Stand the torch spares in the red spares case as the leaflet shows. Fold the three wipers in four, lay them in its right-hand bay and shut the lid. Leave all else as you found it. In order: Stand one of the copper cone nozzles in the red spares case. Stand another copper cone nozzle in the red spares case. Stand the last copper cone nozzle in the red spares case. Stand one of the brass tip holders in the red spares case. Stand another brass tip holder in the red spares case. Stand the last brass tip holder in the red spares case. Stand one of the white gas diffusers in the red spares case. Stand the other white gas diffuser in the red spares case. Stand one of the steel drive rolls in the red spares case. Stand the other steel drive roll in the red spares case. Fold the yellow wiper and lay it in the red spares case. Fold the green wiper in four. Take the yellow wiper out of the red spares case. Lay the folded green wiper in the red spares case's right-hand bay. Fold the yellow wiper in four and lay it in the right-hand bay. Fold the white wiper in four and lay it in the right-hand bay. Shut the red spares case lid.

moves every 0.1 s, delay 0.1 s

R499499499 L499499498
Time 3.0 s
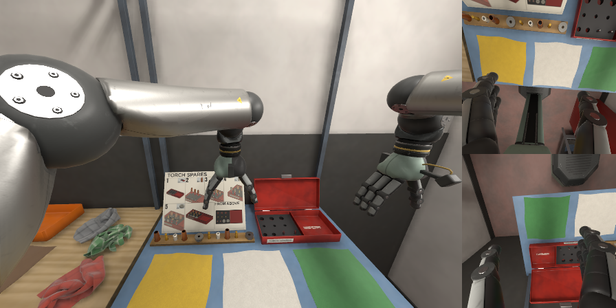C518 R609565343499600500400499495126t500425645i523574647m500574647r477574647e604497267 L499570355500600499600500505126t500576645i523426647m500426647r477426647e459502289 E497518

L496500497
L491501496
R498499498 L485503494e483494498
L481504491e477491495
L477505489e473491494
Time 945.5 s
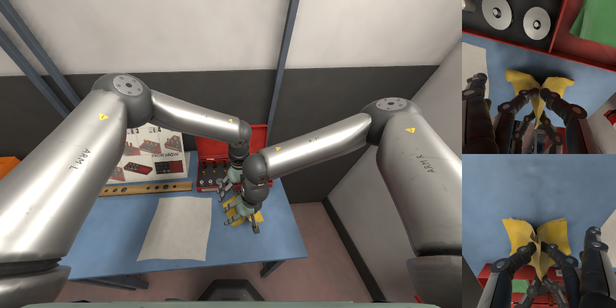C545 R514650320496598517403500475000t500488646i523584643m500505648r477578645e581546320 L509647340505598482597500526000t500510645i523412640m500493648r477412640e450535319 E500545

hold
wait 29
R500498499
R500494499500499501500 L499495498501500500500
R499489499 L499490498501499500500
R499486499 L500487499501499500500
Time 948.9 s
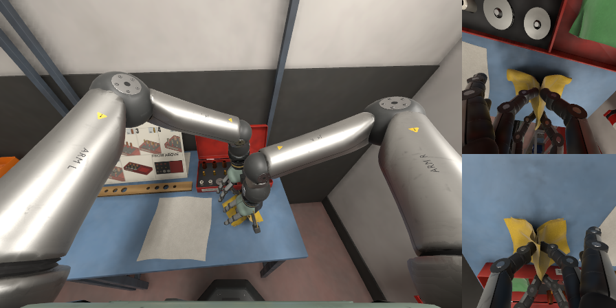C545 R514648320495598517404499474000t500488646i523584643m500505648r477578645e582545319 L509645340505598483597500526000t500510645i523412640m500493648r477412640e449534319 E500545

R499486499 L500487499
R499487499 L499487499
R500488499 L499487499
R500488499 L499487498
R499487500 L500487498
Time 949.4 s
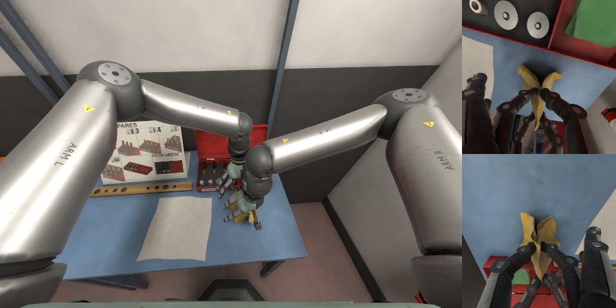C545 R514641320495598517404500474000t500488646i523584643m500505648r477578645e583540318 L509638340505599484596500526000t500510645i523412640m500493648r477412640e448529318 E500545

R499487499 L500487499
R499488499e500490498 L499488499
R499489499 L499489499
R499490499 L500490499
R500491500 L500492499
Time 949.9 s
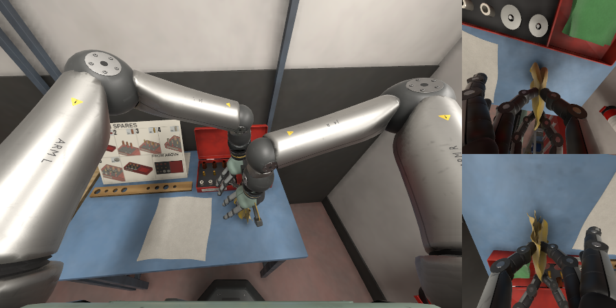C545 R514635320495598517403500474000t500488646i523584643m500505648r477578645e584536317 L509632340505599484596500526000t500510645i523412640m500493648r477412640e447526317 E500545

R500493499 L499493498
R500494499499499500500 L499494498
R501494500500498500500 L499494499500498500500
R502495500500496500500 L499495499500495500500
R503496500500494500500 L499495499500494500500
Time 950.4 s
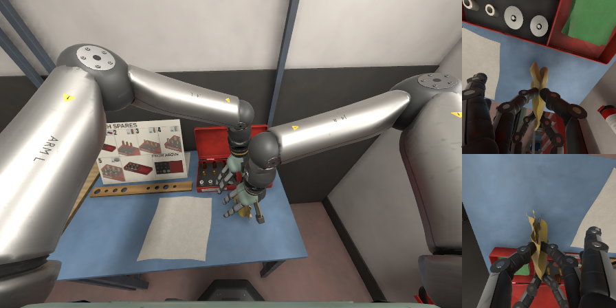C545 R515632320494599516405499470000t500488646i523584643m500505648r477578645e586534316 L509630340505599484595500530000t500510645i523412640m500493648r477412640e446524316 E500545

R504496501500492500500 L499495499500492500500
R506495502500490500500 L498495499500490500500
R507495503500488500500 L498496499500488500500
R507496503500487500500 L499496499500487500500
R508497503500486500500 L499497498500486500500
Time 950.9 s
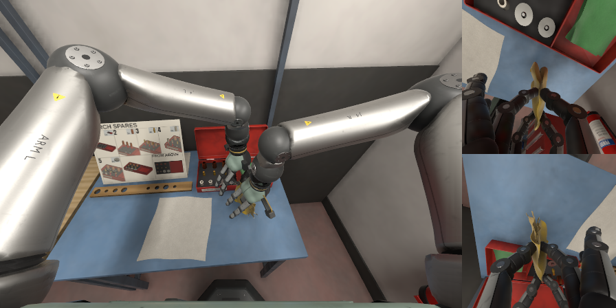C545 R518630322491599515412499452000t500488646i523584643m500505648r477578645e593533314 L508627340508599485588500548000t500510645i523412640m500493648r477412640e442525317 E500545

R508497504500485500500 L499497497500485500500
R508497505501485500500e514498493 L499497498500485500500
R508497505501485500500e513497493 L499497498500485500500
R508497505500485500500 L500497497500485499500
R508498505500486500500 L500498497500486499500
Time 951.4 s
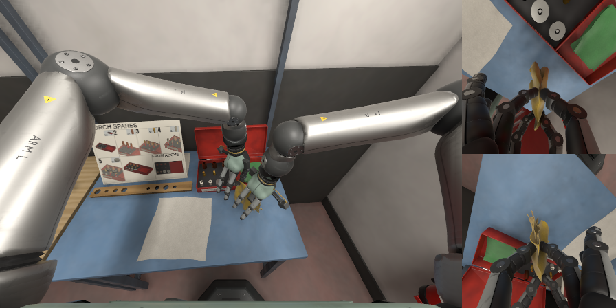C545 R523629325487598512430499429000t500488646i523584643m500505648r477578645e600533310 L508626339513598488570500571000t500510645i523412640m500493648r477412640e437527317 E500545

R507498505500488500500 L500498498500488500500
R506498505500488500500 L500498498500488500500
R506498504500489500500 L501498498501488500500e498501500
R506498504500489500500 L502498498500489500500
R506498505500489500500 L502498498500490500500
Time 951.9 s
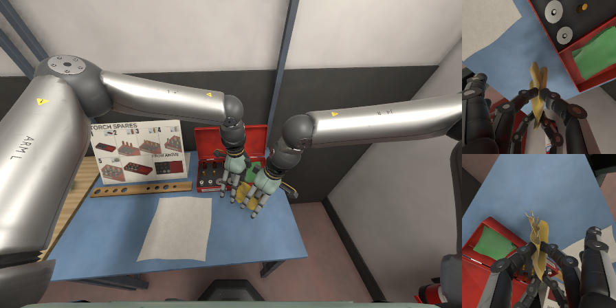C545 R527628328485598508448499415000t500488646i523584643m500505648r477578645e606534307 L509626339515599491552500585000t500510645i523412640m500493648r477412640e434528318 E500545

R506498505500489500500 L502498498500489500500
R505498505501490500500 L502498498500489500500
R505499505501490500500 L502498498500490500500
R505499505500490500500 L502499498500490500500
R505498505500490500500 L502499498500490500500
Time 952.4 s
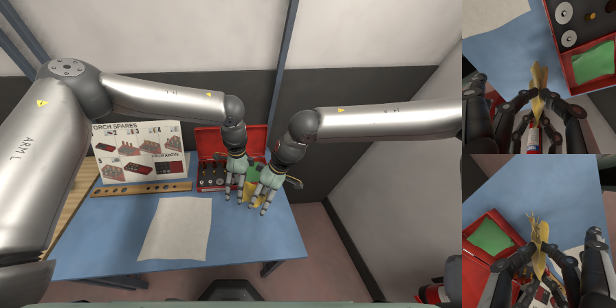C545 R530628332483598506466499406000t500488646i523584643m500505648r477578645e608534305 L511625339516599494534500594000t500510645i523412640m500493648r477412640e434530318 E500545

R505498505500491500500 L502499498501491500500
R505499505500491500500 L503498498501491499500
R504499505500491499500e499496500 L503498498500492499500
R504499504500492499500e499495500 L502499498500492500500
R504498505501492500500 L503499498500492500500
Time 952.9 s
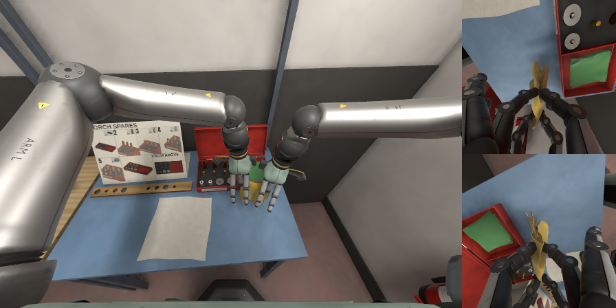C545 R533627335483598503482499402000t500488646i523584643m500505648r477578645e609533304 L513625338517598497518500598000t500510645i523412640m500493648r477412640e433531318 E500545

R504499504500493500500 L503499498500492500500
R503499504500493500500 L503499499500493500500
R503499504500493500500 L503499499500493500500
R503499503500493500500 L503499498500493500500
R503499504500493500500 L502499498500493500500
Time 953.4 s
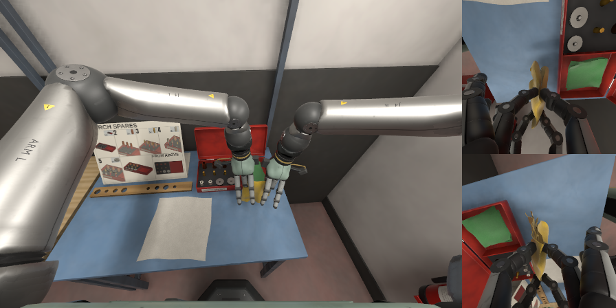C545 R535627338482598500496499400000t500488646i523585643m500505648r477578645e610532303 L515625338517599500504500600000t500510645i523412640m500493648r477412640e435532319 E500545

R503499504501494500500 L503499498500494500500
R502499503501494500500 L503499499501494500500
R503499503500494500500 L503499499501494500500
R503499503500494500500 L502499498500494499500
L501499499
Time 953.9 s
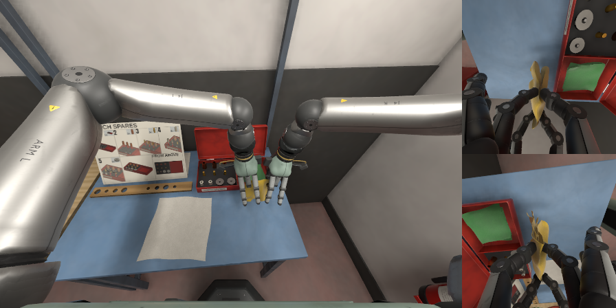C545 R537627340482598498508500400000t500488646i523585643m500505648r477578645e610532303 L517625338517598502492500600000t500510645i523412640m500493648r477412640e436533319 E500545

L499499499500499500500
L499499499
hold
hold
hold
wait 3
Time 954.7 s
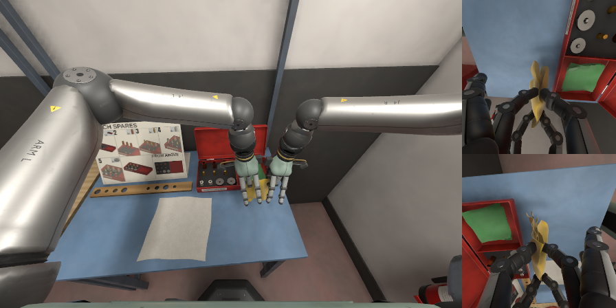C545 R537627340482598498509500400000t500488646i523585643m500505648r477578645e610532303 L517625338517598502491500600000t500510645i523412640m500493648r477412640e436533319 E500545

R499499499
hold
hold
hold
hold
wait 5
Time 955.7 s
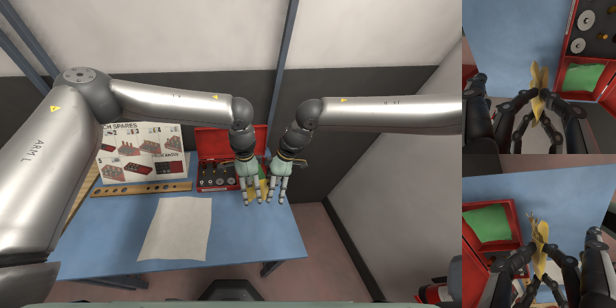C545 R537627340482598498509500400000t500488646i523585643m500505648r477578645e610532303 L517625338517598502491500600000t500510645i523412640m500493648r477412640e436533319 E500545

hold
hold
hold
hold
hold
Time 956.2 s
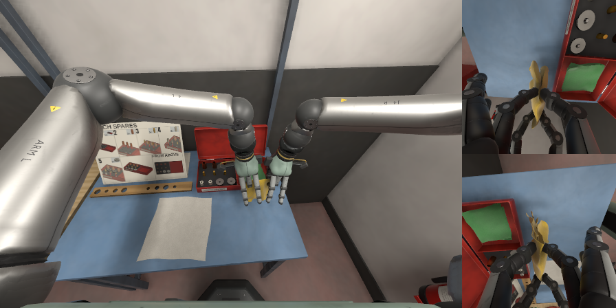C545 R537627340482598498509500400000t500488646i523585643m500505648r477578645e610532303 L517625338517598502491500600000t500510645i523412640m500493648r477412640e436533319 E500545

hold
hold
hold
hold
hold
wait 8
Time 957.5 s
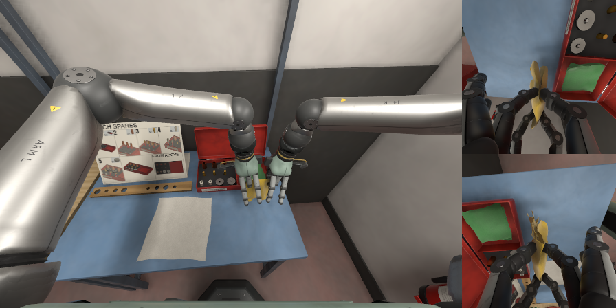C545 R537627340482598498509500400000t500488646i523585643m500505648r477578645e610532303 L517625338517598502491500600000t500510645i523412640m500493648r477412640e436533319 E500545

hold
hold
hold
hold
hold
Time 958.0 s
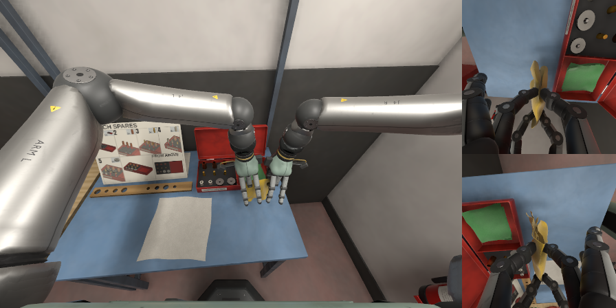C545 R537627340482598498509500400000t500488646i523585643m500505648r477578645e610532303 L517625338517598502491500600000t500510645i523412640m500493648r477412640e436533319 E500545

hold
hold
R500499503500499499500 L500500503500499500500
R501500507500498499500 L501501507e505499500
R501502508 L501502508
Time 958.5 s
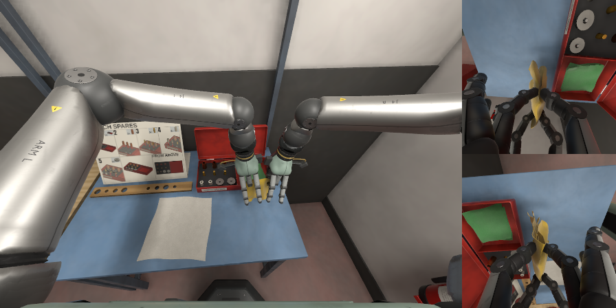C545 R538627342483598498510500401000t500488646i523585643m500505648r477578645e609532304 L517625340517599502490500600000t500510645i523412640m500493648r477412640e437533319 E500545

R501503507 L501502507
R501503506 L501504506
R500504505 L500504506
R500506505500501499500 L500506505
R499508505499501499500 L499508505499500500500
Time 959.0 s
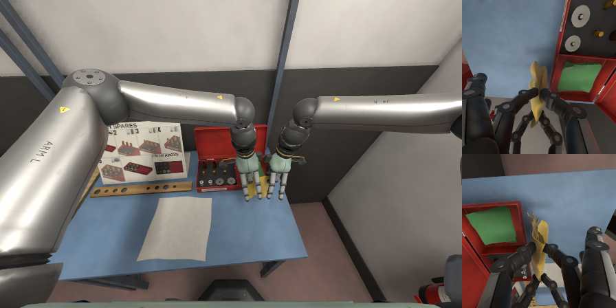C545 R539630346483599498510499400000t500488646i523585643m500505648r477578645e607534306 L518628344517599502490500600000t500510645i523412640m500493648r477412640e439534320 E500545

R499509505498500500500 L499509504498500499500
R499509505497500500500 L499509505497500499500
R499506507496500499500 L498506508495500500500
R499503510494500499500 L498503510494500500500
R498501513494500500500 L498502512494500499500
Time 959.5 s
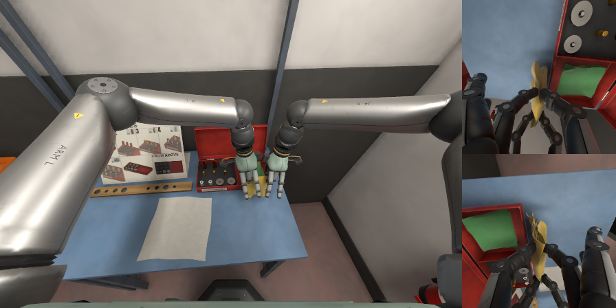C545 R538634350484598490510492401000t500488646i523585642m500505648r477578645e601536310 L518632348518598494490508599000t500510645i523412640m500493648r477412640e442538320 E500545

R497502514494500499500 L498502514494500499500
R497503514495500499500 L497502514495500499500
R498503514496500499500 L497503514496500499500
R499504513497500499500 L498504513497500500500
R498505513498500500500 L498505513498500500500
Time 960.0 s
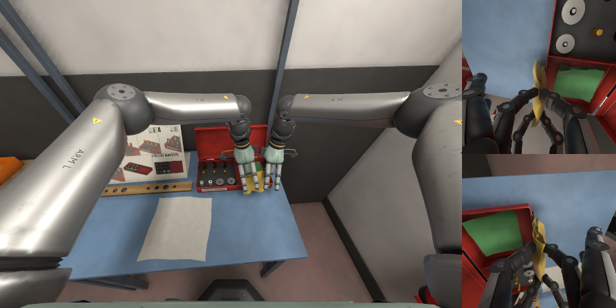C545 R538636358485597481509482402000t500488646i523585642m500505648r477578645e590538315 L517634356519597485491517598000t500510645i523412640m500493648r477412640e449541320 E500545

R498506513498500500500 L499505513498500500500
R498506514 L498506513498500500500
R498506514499500499500 L498506513
R498506513 L497506513
R498506512 L497506513
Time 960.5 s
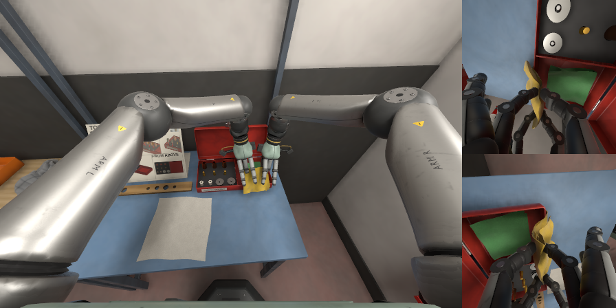C545 R537640366485596478509479403000t500488646i523585642m500505648r477578645e580542319 L516638364519596482491520597000t500510645i523412640m500493648r477412640e457545320 E500545

R498506512501500500500 L498506512501500500500
R499507512502500500500 L499506511502500500500
R499506512503500500500 L498506511503500500500
R498505511504500500500 L498506511503500500500
R498506510504500500500 L498506510504500500500
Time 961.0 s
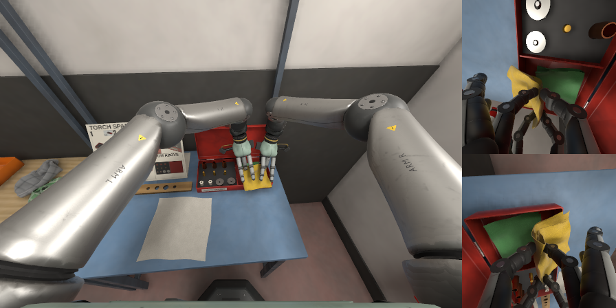C545 R536644374485597481509483402000t500488646i523585642m500505648r477578645e574545321 L516642372519597485491517598000t500510645i523412640m500493648r477412640e464549318 E500545

R498506509503500500500 L498506509504500500500
R498506509503500501500 L497505509503500500500
R498506509504500501500 L498505508503500500500
R499506508504500500500 L498505507504500500500
R499505507503500500500 L498506506504500500500
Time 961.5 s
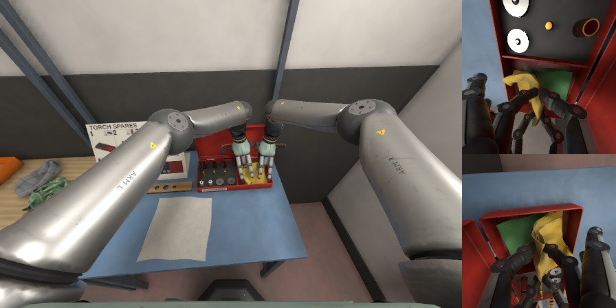C545 R535648380484598487510489401000t500488646i523585642m500505648r477578645e571549321 L515645378518598491491511599000t500510645i523412640m500493648r477412640e467553318 E500545

R498505506503500500500 L497505506504500500500
R498505506504500500500 L497505505504499501500
R499504506504500500500 L498505505504499500500
R500504505504500500500 L499505505504500500500
R499505504504500501500 L498504504503500500500
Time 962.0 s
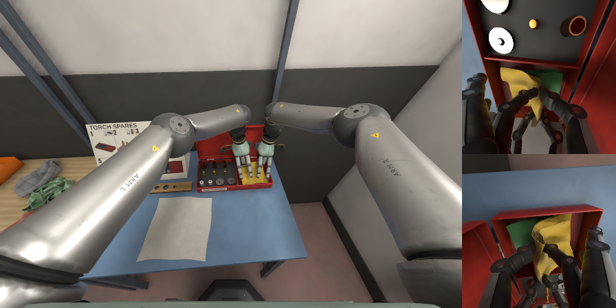C545 R535651384484598493510495401000t500488646i523586642m500505648r477578645e571551322 L515649382518598497490504599000t500510645i523412640m500493648r477412640e467555318 E500545

R499505504504500501500 L498504504504500500500
R498504504504500500500 L498504503504500500500
R498502502 L498503501
hold
hold
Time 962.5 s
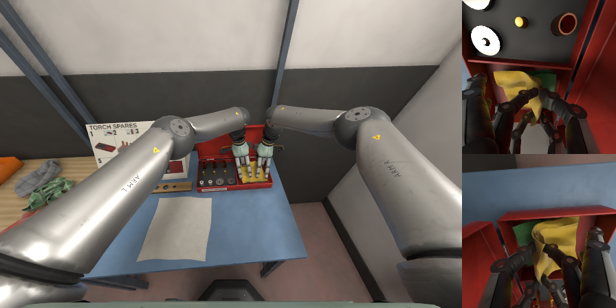C545 R535654386483599498510500400000t500488646i523586642m500505648r477578645e572552321 L515651385518598502491500600000t500510645i523412640m500493648r477412640e467556318 E500545

hold
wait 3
L497499496
hold
hold
hold
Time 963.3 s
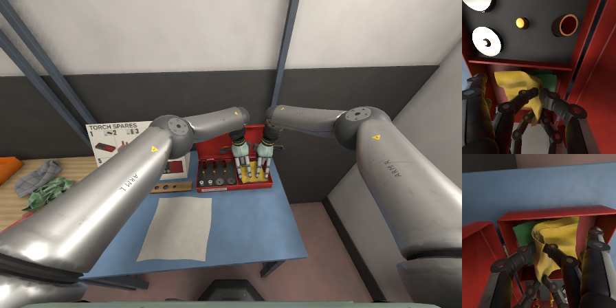C545 R535654386483599498510500400000t500488646i523586642m500505648r477578645e573552321 L514651384518598502490500600000t500510645i523412640m500493648r477412640e466556318 E500545

hold
L498499497
hold
hold
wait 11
R500499500501500500500i500504498 L499499499501500501500m500510496r500499500
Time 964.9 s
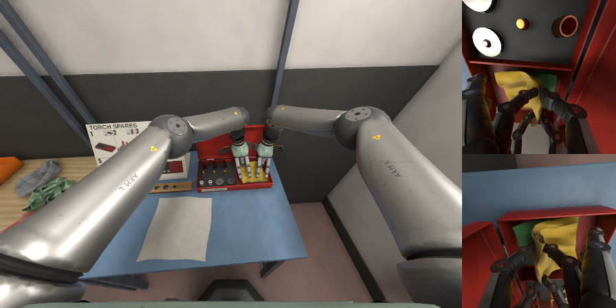C545 R535654386483599498510500400000t500488646i523586642m500505648r477578645e572552321 L514651384518598502490500600000t500510645i523412640m500493648r477412640e466556318 E500545

R499499501503501501500t500507496i500504497m500489494r500506497 L499499501503500501500t500498499i500496497m500505497r500496498
R499499502504501501500t500499498i500510492m500503497r500517490 L499499501504500500500t500504499i500490493m500496498r500491494
R500499502504500500500t500494499i500508494m500512499r500518489 L497498502504500500500t500509500i500487491m500490499r500488491
R499498502504500500500t500492499i500513490m500513499r500515490 L497498502504500500500t500510500i500489492m500489499r500489491
R499496502504500500500m500512500r500512491 L497497502504500501500i500493494
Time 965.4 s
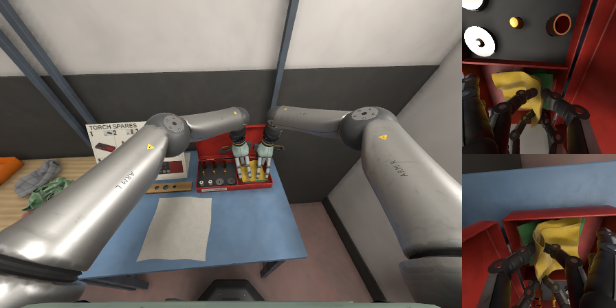C545 R535654389482598505509506401011t500484645i523596634m500513647r477595636e576552321 L514651386517598508491494599013t500516645i523400632m500486647r477401632e463554319 E500545

R499495502505500501500t500496500m500505500 L498495502505500501500t500504500i500497497m500496500
R499494502505500501500 L499493502505500500500
R500493502505500500500 L499493501505500500500i500497497
R498492502504500500500e502495500 L499494500504500500500
R498493501503500500500e500495500 L498493501503500500500i500496496
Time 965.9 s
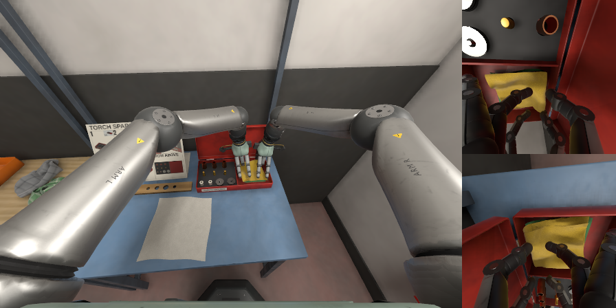C545 R534651391481597513509515401020t500480645i523602629m500518647r477602630e581549320 L514648388516597516491485598020t500520645i523400632m500482647r477398629e459551320 E500545

R499493501503500500500 L498492501503500500500i500496496
R500493500503500500500 L499493500503500500500
R500492500 L499492500
R499493499502500500500 L499493500502500500500
R499493500 L498493500
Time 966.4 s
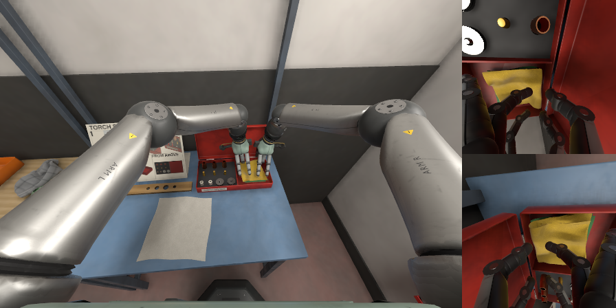C545 R534647392481597517509519402020t500480645i523602629m500518647r477602630e583547319 L514644390515597521491481598020t500520645i523400632m500482647r477398629e457548320 E500545

R499493500501500500500 L498493499501500500500
R499493499 L498493499501500500500
R499494499 L499494499
R499494499 L499495498
R499496499501500500500 L499496498
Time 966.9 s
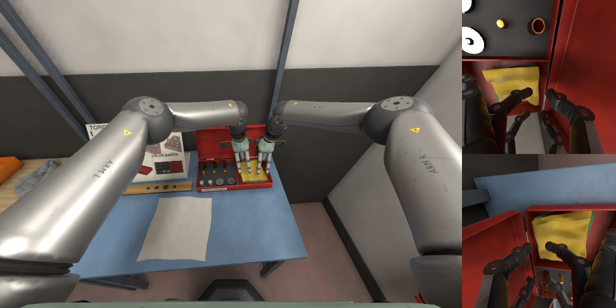C545 R534644392481597518509520402020t500480645i523602629m500518647r477602630e584545318 L514642390515596522491479597020t500520645i523400632m500482647r477398629e456546320 E500545

L499498498
hold
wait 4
L499499499
hold
L500499499
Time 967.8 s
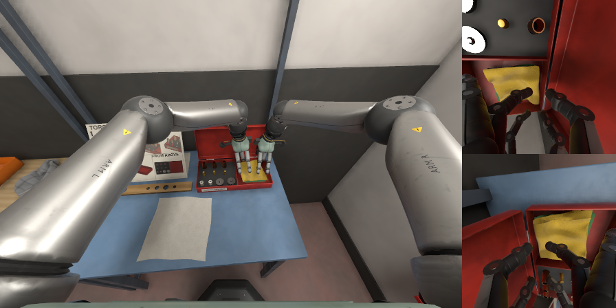C545 R534644392481596519509521403020t500480645i523602629m500518647r477602630e584545318 L514641390515596522491479597020t500520645i523400632m500482647r477398629e456546320 E500545

hold
hold
R500496496499500500500t500498500m500502500 L497497496499500500500t500502500m500498500
R500494494498500500500t500497500m500503500 L497494494498500500500t500503500m500497500
R499492493498500500500 L497491492498500500500
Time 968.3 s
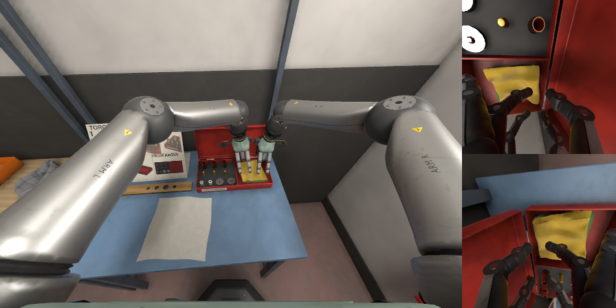C545 R535643391481597518509520402021t500480645i523602629m500519647r477602630e585544318 L514641389515597521491480598022t500521645i523400632m500481647r477398629e456545320 E500545

R499490492497500499500 L497490489497500500500
R499489490496500499500 L495490487496500500500
R498488488496500499500 L493490485495500501500
R497488485496500499500 L490490483495500501500
R496487483496500499500 L488490480495500501500
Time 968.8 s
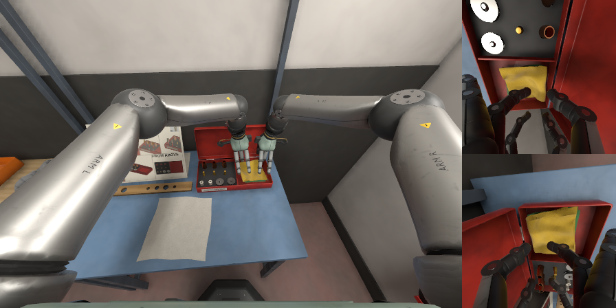C545 R534638386482598512509514401026t500477645i523602629m500521647r477602630e585540317 L512636383514598514491487599026t500523645i523400632m500479647r477398629e452541320 E500545

R494490479496501498500 L484493479496500501500
R491492476496501497500 L481496477497500502500e481489499
R489494474497501497500 L478497475497500502500e478490499
R487495472497500497500 L477497474497500502500
R487496472497500498500 L476497474497500502500
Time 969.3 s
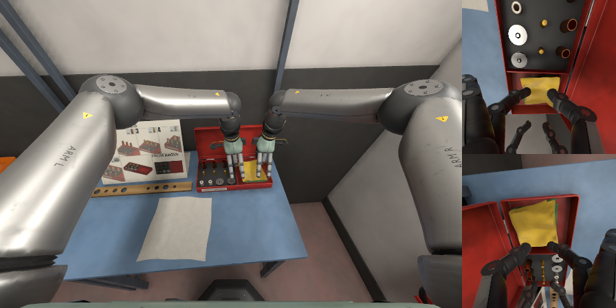C545 R530634374487599506508507401026t500477645i523602629m500521647r477602630e586536316 L502633371512599508492493599026t500523645i523400632m500479647r477398629e439535319 E500545

R487496472497501498500 L476497473497501502500
R487496473498501497500 L477496474497501502500
R486497472497500497500 L477497474497500502500
R484498473497500498500e490496502 L476498474497500502500
R482499474498501498500 L474500476497500502500
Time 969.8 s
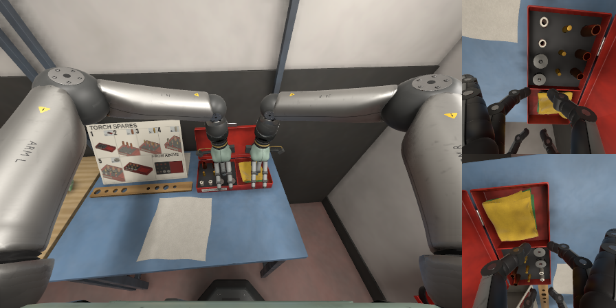C545 R524633359491600501508502400026t500477645i523602629m500521647r477602630e585534316 L490632357508600503492498600026t500523645i523400632m500479647r477398629e425532317 E500545

R480501475 L473501478
R479502477499501499500 L473502478499501501500
R478503478499501499500 L472503479499502502500e477497492
R477504479500501499500 L471505481e477497491
R477505480500501499500 L471505481
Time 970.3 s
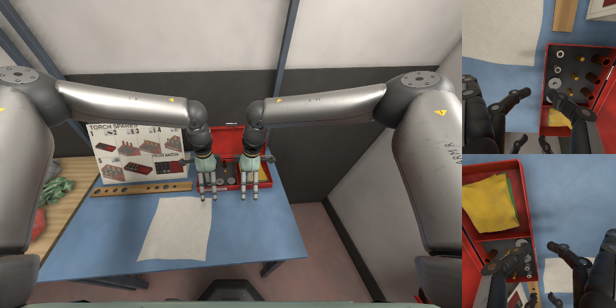C545 R513634347494600500506500400026t500477645i523602629m500521647r477602630e578534318 L475633345506600501494500600026t500523645i523400632m500479647r477398629e411530312 E500545

R477505480500501499500 L470505482500501501500
R477505481500501499500 L470505482500501502500
R476505481500501499500 L471506481500501502500
R477505480 L472505481
R477505480500500499500 L471505482499501501500
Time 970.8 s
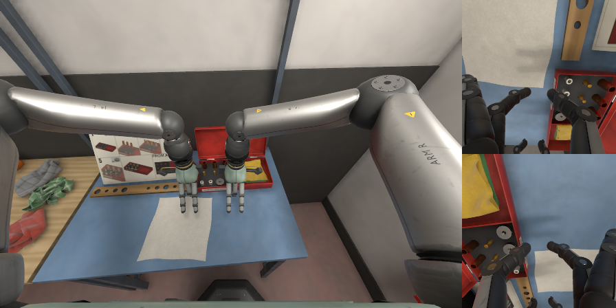C545 R500637337496600500504500400026t500477645i523602629m500521647r477602630e568537321 L459637336504600501496499600026t500523645i523400632m500479647r477398629e396532305 E500545

R477505481500501499500 L471505482499501502500
R478505481500501499500 L472505482e480501485
R478505481500501499500e473502500 L472505482500501501500
R478506480500501499500e474504500 L472506482500501501500
R479508481e476509500 L472507481500501502500
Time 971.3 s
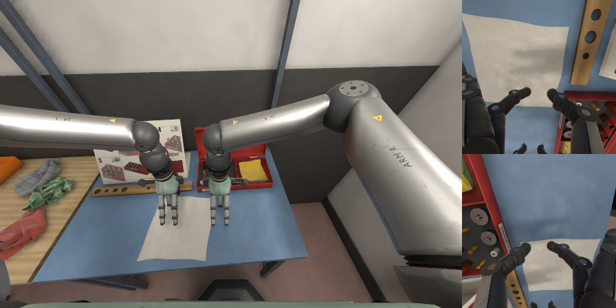C545 R487640327499600500502500400026t500477645i523602629m500521647r477602630e554539321 L443640326502600500497500600026t500523645i523400632m500479647r477398629e383533295 E500545

R480511482500500499500e475510499 L474509482500501502500e477518482
R482512484 L477512484
R484512485 L478514485
R486512487 L482514487
R489513489 L486514488e488515487
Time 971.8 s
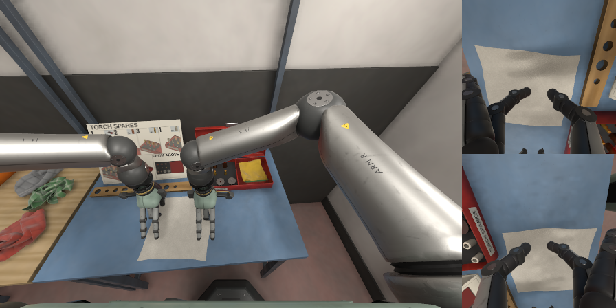C545 R477647318500600499502499400026t500477645i523602629m500521647r477602630e543545321 L430647317500600500498500600026t500523645i523400632m500479647r477398629e373541285 E500545

R491512490 L488513490e488518487
R492510491 L490512491
R493508493 L491510493
R494508493 L493509493
R496506494 L495507494
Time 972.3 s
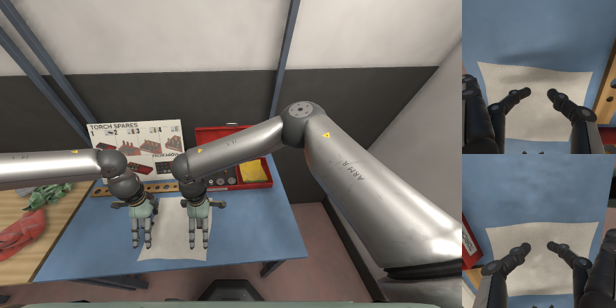C545 R472653314500600499502499400026t500477645i523602629m500521647r477602630e537550320 L423654313500600500498500600026t500523645i523400632m500479647r477398629e368548280 E500545

R497504496 L497505496e497506496
R499502497 L499502498e498507497
Le499502499
hold
hold
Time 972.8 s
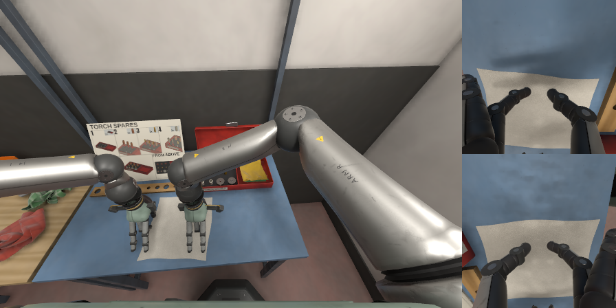C545 R470655312500600499502499400026t500477645i523602629m500521647r477602630e536550319 L422656312500600500498500600026t500523645i523400632m500479647r477398629e367549278 E500545

hold
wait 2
R502499500 L503499500
hold
R502499499
hold
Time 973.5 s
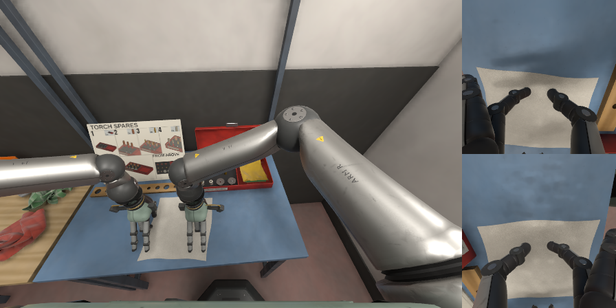C545 R470655313500600499502499400026t500477645i523602629m500521647r477602630e536551319 L422656312500600500498500600026t500523645i523400632m500479647r477398629e368549279 E500545

hold
R501501499 L501501499
R502504499 L502504499
R504507499501501500500 L502506499
R505509500 L502508498
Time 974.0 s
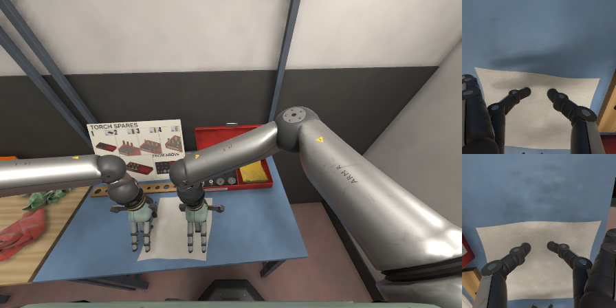C545 R471657313500600500501500400026t500477645i523602629m500521647r477602630e536552320 L423658312500600500498500600026t500523645i523400632m500479647r477398629e368550280 E500545

R504510499 L502509498
R504509499 L502508499500501501500e502508504
R504507499 L503507499e501511503
R503506499 L503505499500500500500e500509501
L501502499
